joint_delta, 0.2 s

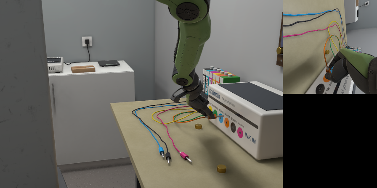R joints -41 60 74 -30 34, 173 -690 87, -35 -63 -70, 94 -20 -29, 4, tips 15 33 124, 16 60 125, 7 44 65, -10 42 58. Torso joints 901. Base. Camera -643 -54 461, 87 -40 -28, -42 -91 -1

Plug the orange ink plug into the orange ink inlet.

R520482454564445496t501505499i501495499m500500500r500500500 B500500500
